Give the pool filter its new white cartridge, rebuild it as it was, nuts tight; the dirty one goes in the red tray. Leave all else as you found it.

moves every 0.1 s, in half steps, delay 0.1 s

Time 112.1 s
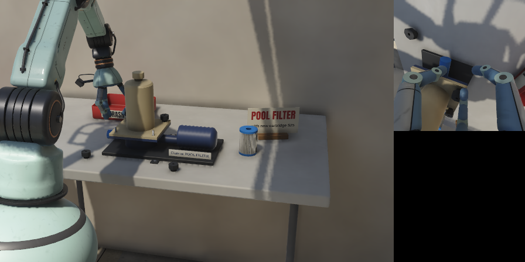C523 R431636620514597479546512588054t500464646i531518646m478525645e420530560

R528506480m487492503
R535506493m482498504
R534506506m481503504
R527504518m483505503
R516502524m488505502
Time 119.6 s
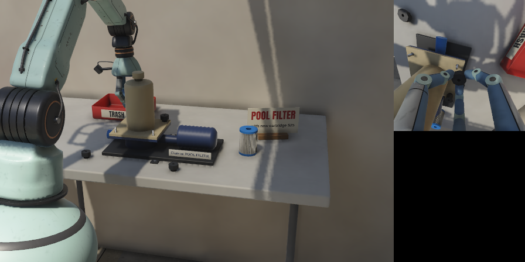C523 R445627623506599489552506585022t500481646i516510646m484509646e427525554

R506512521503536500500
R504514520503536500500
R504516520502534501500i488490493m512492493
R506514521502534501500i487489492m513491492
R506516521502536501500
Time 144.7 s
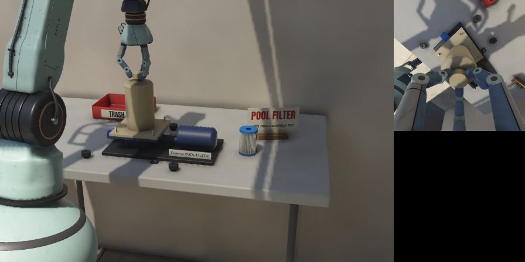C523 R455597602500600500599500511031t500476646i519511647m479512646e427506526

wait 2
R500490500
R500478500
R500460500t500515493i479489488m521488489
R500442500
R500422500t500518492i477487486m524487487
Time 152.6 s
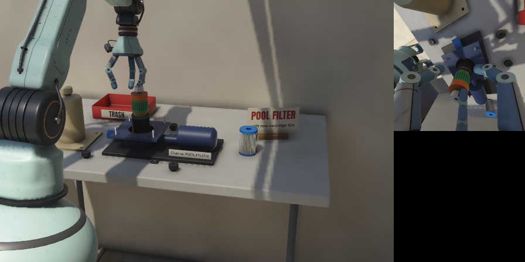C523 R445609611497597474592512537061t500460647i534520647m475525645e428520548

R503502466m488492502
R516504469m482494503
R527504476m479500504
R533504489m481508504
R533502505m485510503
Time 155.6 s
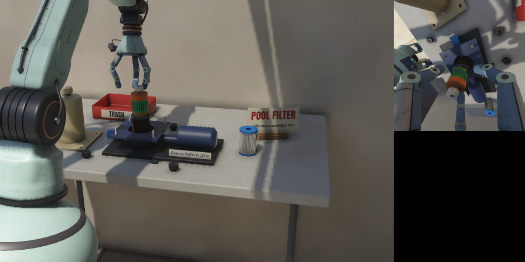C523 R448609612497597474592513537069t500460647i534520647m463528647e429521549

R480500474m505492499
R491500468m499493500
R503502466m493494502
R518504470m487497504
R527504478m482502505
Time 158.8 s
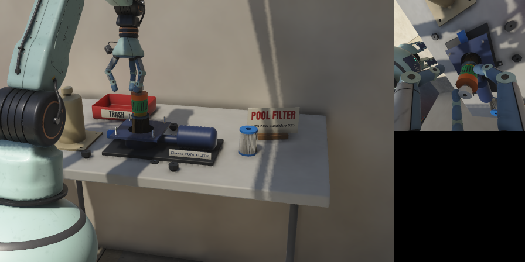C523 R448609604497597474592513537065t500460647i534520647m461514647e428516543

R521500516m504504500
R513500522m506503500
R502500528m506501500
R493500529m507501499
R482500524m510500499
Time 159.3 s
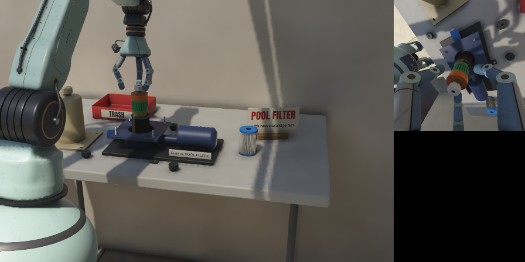C523 R451608609497597474592513536069t500460647i534520647m458521648e431520547

R473500516m511498498
R469500505m511495498
R470500495m509493498
R475500483m506494499
R481500476m501495500
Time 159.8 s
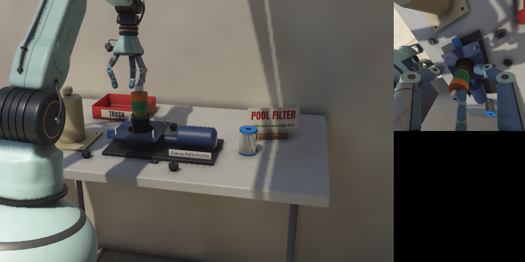C523 R446609612497597474592513537063t500460647i534520647m471525645e428521548

R491500471m496495501
R502502467m490495502
R515504471m485498503
R524504476m480503505
R532504488m478508505
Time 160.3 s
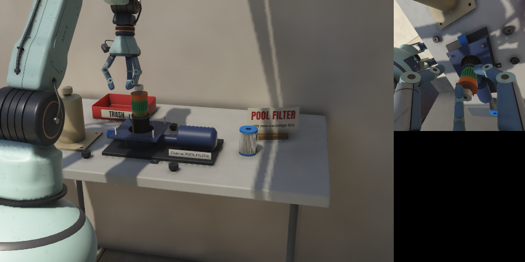C523 R445608605498597474592512537053t500460647i534520647m478509642e427517544

R534504501m480510504
R528504514m487510502
R517502520m494508501
R507500525m506503500
R498500527m509500499
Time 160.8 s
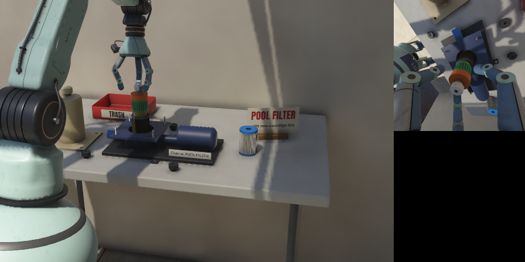C523 R451608607497597474592513537071t500460647i534520647m455521648e430518545

R487500524m509498499
R479500518m508497499
R472500510m509495499
R467500501m509493498
R471500488m508491498
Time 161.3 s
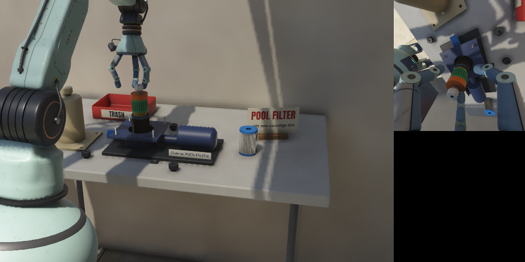C523 R448608612497597474592513537068t500460647i534520647m464527647e429521549

R477500477m504489499
R485500471m498489500
R495502466m492491501
R511504467m487495503
R521504473m486501503
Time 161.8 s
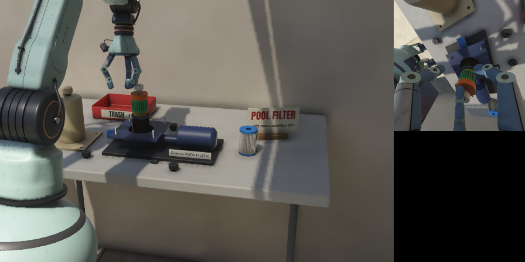C523 R443608607498597474592512537055t500460647i534520647m476512643e427518545

R529502485m486506504
R531502495m487507503
R527502508m491507502
R522502517m495507500
R511500523m504505500
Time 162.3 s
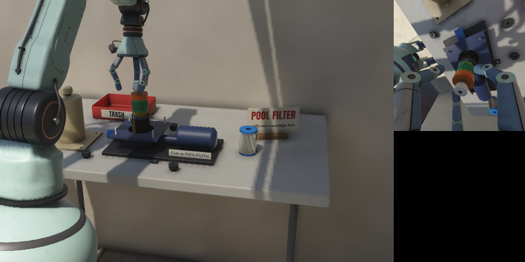C523 R450608606497597474592513537067t500460647i534520647m459516648e430517544

R503500527m507503499
R492500525
R483500525m509500499
R485500524m510498499
R490500521m508496499
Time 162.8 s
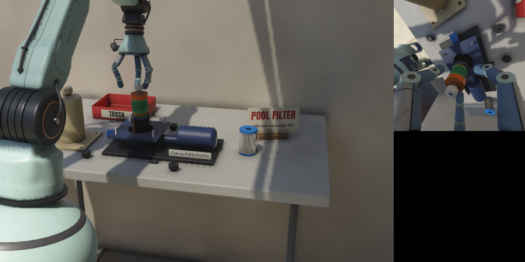C523 R450608611497597474592513537068t500460647i534520647m461524647e430521549

R497500513m504497499
Rm499499500
hold
Rm497500501
Rm498500500
hold
R497500497
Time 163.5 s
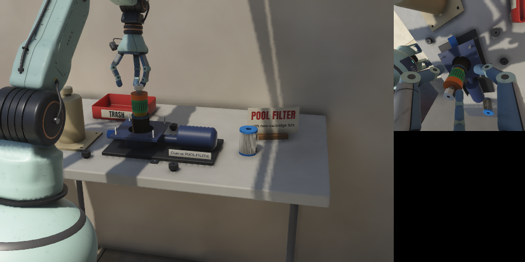C523 R449608614497597474592513537064t500460647i534520647m466520647e430523551

R485500490
R475500480
R473500476
R480500474
R489502470m494497502
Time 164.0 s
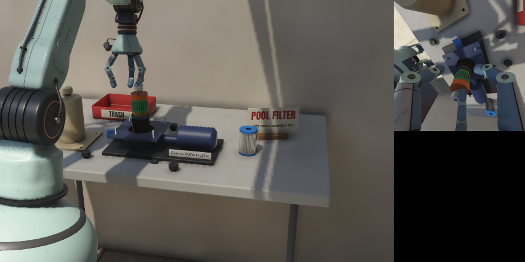C523 R444608611497597475592512537062t500460647i534520647m473525645e428520548

R500502463m489497502
R513504467m485500503
R525506474m482503503
R524504479m487505502
R518500479502500501500m492504501
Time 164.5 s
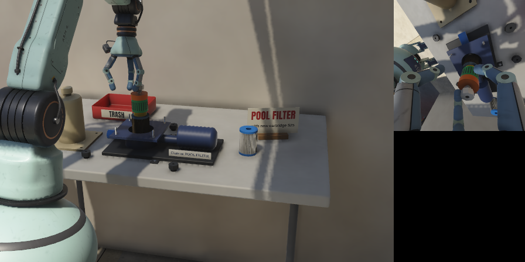C523 R446608604497597474592513537065t500460647i534520647m462518647e428516543

R519496485511504499500m502502500
R525494493522506496500m506501499
R530492497528508495500m507500499
R528492498527508497500t500505500i495497500m506499499
R524494500521506497500m505498500
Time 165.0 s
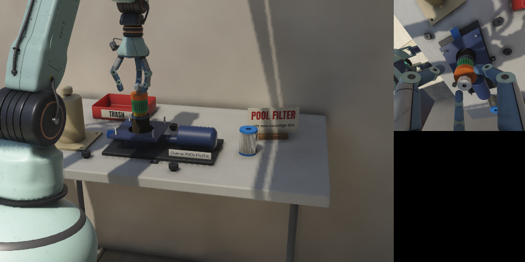C523 R452607602498600490594505534065t500460647i534520647m464520647e428510534

R517496499515504498500t500506500m505497500
R508498499508502497500t500506500i495497500m504497500
Rt500506500i495497500m505497500
Rt500506500i495497500m505497500
Rt500506500i495497500m505498500
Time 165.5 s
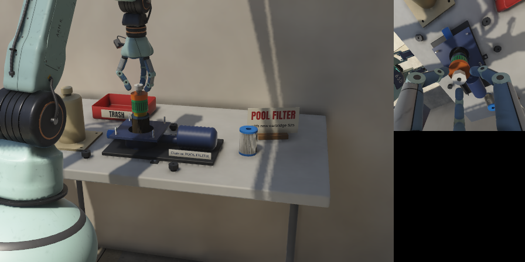C523 R455606602500600500595500532047t500470647i527515647m471517647e428507529

Rt500506500i495497500m505497500
Rt500506500i495497500m505497500
Rt500506500i495497500m504497500
Rt500505500i495497500m505497500
Rt500506500i495497500m505497500
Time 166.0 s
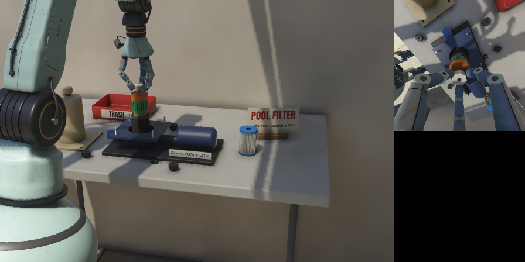C523 R455606602500600500595500532032t500478647i520512647m477513647e428507529

Rt500501500i498499500m505497500
Rt500500499i500500499m505497500
R502502501500498500500m502499500
R502500501500486500500t500509497i490494496m507496497
R500498500500474500500t500515495i484491493m512493493
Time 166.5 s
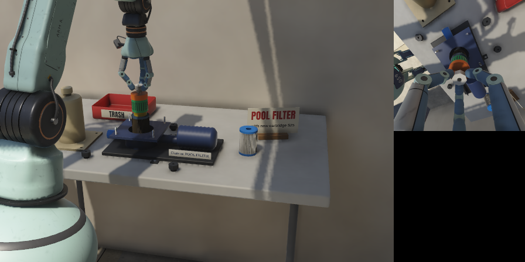C523 R456606602500600500594500533026t500479647i519511647m482510647e428507529

R500494500502468501500t500515494i484490492m514492492
R500492500500470500500
R500494500500482500500
R500498500
hold
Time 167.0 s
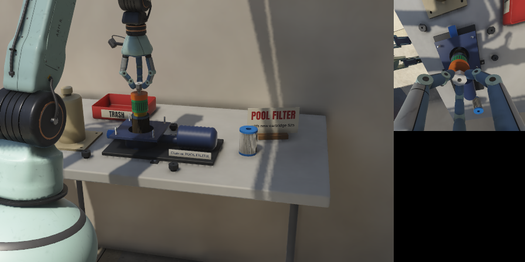C523 R455605602500600500584500554022t500482647i516511647m484510646e428507528

hold
R500498500
R500494500
R500482500
R501472498500498500500i486489492
R500464494500492500500
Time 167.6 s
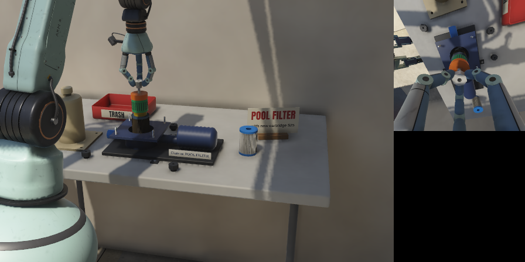C523 R455602602500600500584500554022t500482647i516511647m484510646e427507528

R496464480500486500500
R490496454500482500500
R485536429500480500500
R483560422500480500500
R484568425500480500500t500515493i484488491m514489491
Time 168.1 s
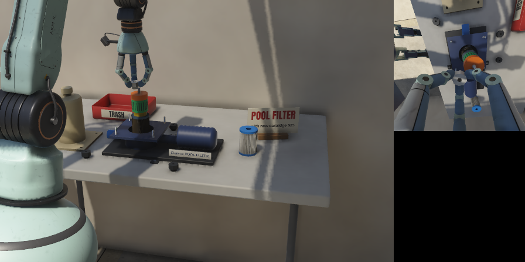C523 R453603590500600501575500566022t500482647i517510647m484510646e425503519

R486576432500480500500t500516492i483486490m516488490
R486580440498480499500t500518491i481485488m518487489
R486586446497478500500m518488489
R490590451499478502500
R491592455500480500500
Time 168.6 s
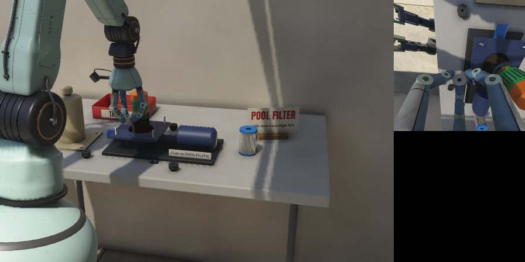C523 R449625574500600500561500579022t500482647i516510646m484510646e424501516

R493592459500480500500
R494588468500480500500
R494580479500484500500
R496562489500490500500
R498544496
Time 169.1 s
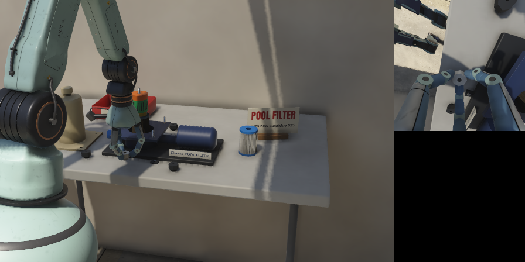C523 R447648565500600500547500588022t500482647i516510646m484510646e430508529

R500528497t500516493i484487491m514489491
R500514500t500510496i490491495m509493495
Rt500503499i497497499m503497499
Rt500499500i501500500m499500500
Rt500497500i503501500m498501500
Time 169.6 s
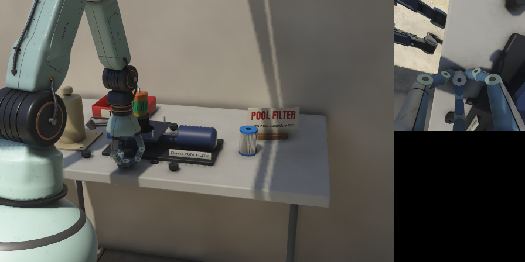C523 R447653565500600500546500589024t500481647i517510647m483510646e433511534

R500502500t500495500i504502500m496502500
Rt500491499i508504500m492505500
Rt500493499i506503500m494504500
Rt500497500i503502500m497502500
hold
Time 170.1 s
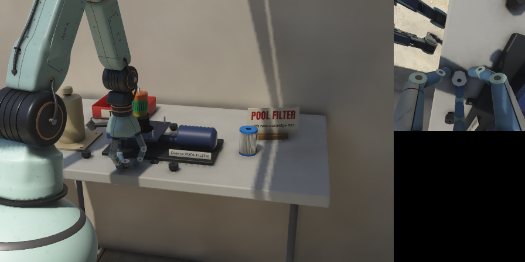C523 R447653565500600500546500589041t500471647i524514647m476514646e433511534

R500496500t500490500i509505500m491505500
R500492500t500489500i510506500m490505500
R500484500
R500474500m496502500
R502458504500504500500
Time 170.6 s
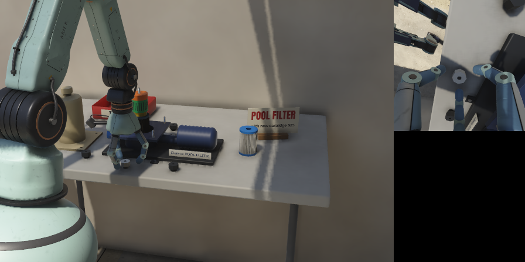C523 R447651565500600500546500589060t500462647i533519647m467519646e432510533

R502438510500514500500
R503422518500520500500
R505414528500524500500
R507408535500526500500
R508408539500528500500
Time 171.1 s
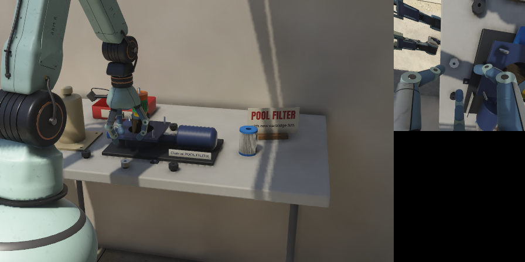C523 R448631570500600500560500580063t500461647i534520647m466519646e426503520

R510412540500528500500
R510412546499528502500
R512418553499526502500
R514426563500526500500
R515438574500526500500
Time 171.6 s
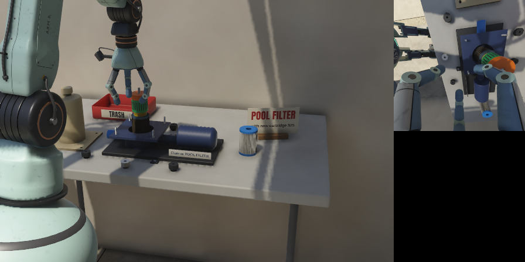C523 R451607582500600500578500562063t500461647i534520647m466519646e423500514

R517454584500528500500
R517482581500528500500
R514518563500526500500
R510544538500520500500
R502556515501510498500
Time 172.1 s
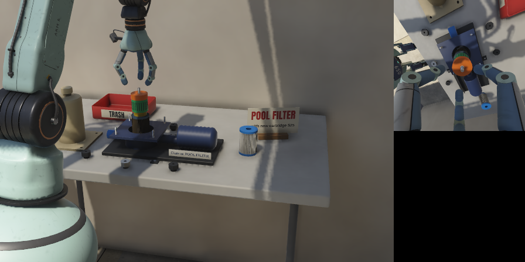C523 R455602601500600499591501541063t500461647i534520647m466519646e427506526

R500552503t500506500i495497500m504498500
R498538499
R500524497t500506500i495497500m504498500
Rt500506500i495497500m504498500
R500502500t500506500i495497500m504498500
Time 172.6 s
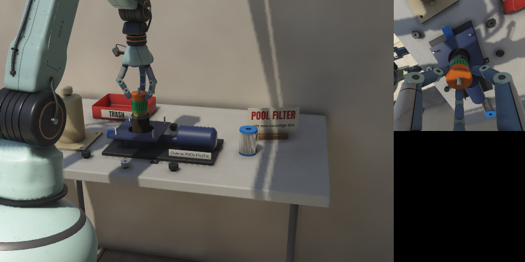C523 R455612602500600500592500539053t500467647i530517647m470517646e429509531

Rt500506500i495497500m504498500
Rt500500499i500500499m504498500
Rt500504498i496497498m503498499
Rt500510497i489493496m509495497
Rt500515495i483490493m515491494
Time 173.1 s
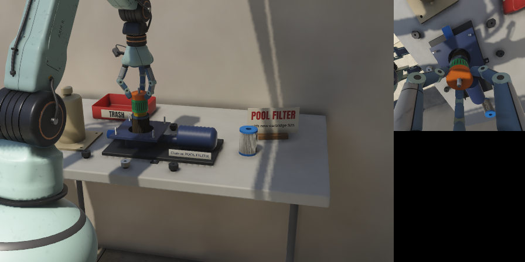C523 R455613602500600500592500539046t500470647i527516647m473516647e429509531

Rt500516495i482490493m516490494
R500496500m516490493
R500484500
R502466501
R502444501
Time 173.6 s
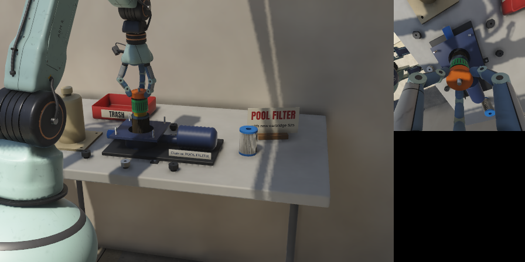C523 R455610602500600500592500539044t500471647i526515646m474515646e428508531

R507438504
R519446511
R537472524
R558508537
R572536545
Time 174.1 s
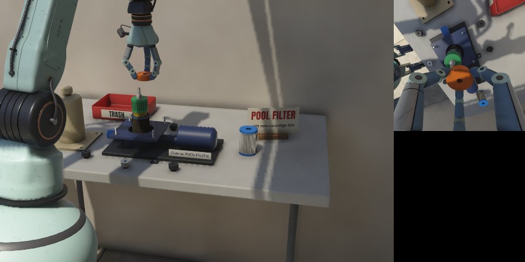C523 R461599606500600500592500539044t500472647i526516646m473515646e429508529

R575548547
R572552545
R567558542
R562566538
R558572537
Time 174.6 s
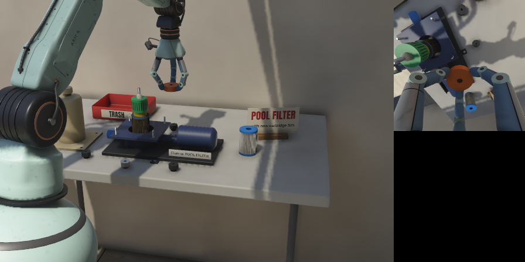C523 R480612618500600499592500539044t500472647i526516646m474515646e440521545

R555576535
R552578532
R547582531
R543584527
R538584523
